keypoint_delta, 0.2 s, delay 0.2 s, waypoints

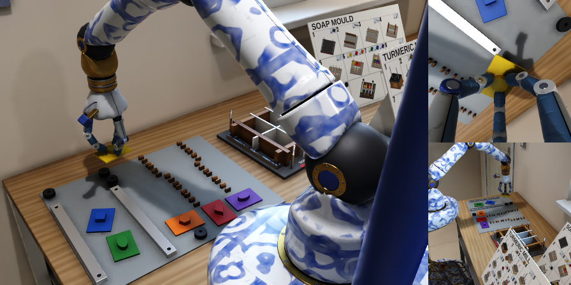R -233 544 831, 0 100 0, -72 0 70, 21, tips 0 -19 146, 16 9 146, -16 9 146. Base. Camera 662, 0 54 84, 100 -1 0

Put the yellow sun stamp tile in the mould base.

R566500538483500505516499495t500506497i490494495m509495495 B500501500
